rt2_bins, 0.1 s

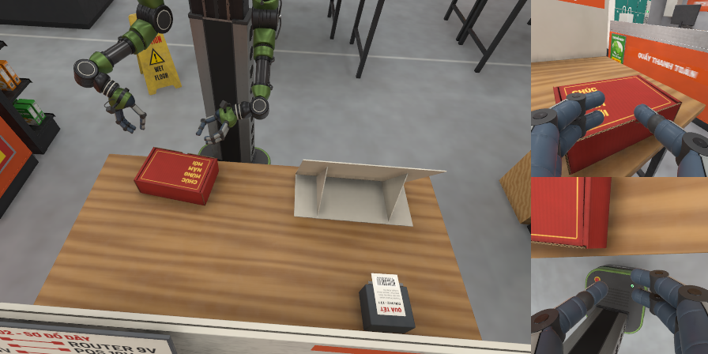R 381 -204 134, 16 28 -95, 18 -95 -25, 24, tips 0 -21 145, 12 20 147, -12 20 147. L 376 65 147, 85 -50 -17, -51 -86 1, 30, tips 0 24 146, 12 -24 147, -12 -23 147. Base. Camera 1117 434 955, -60 -11 -80, -21 98 2

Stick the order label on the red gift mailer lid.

0 129 129 128 128 128 128 207 128 128 128 128 128 128 128 128 128 129 129 128 128 128 128 194 128 128 128 128 128 128 128 128 128 143 138 125
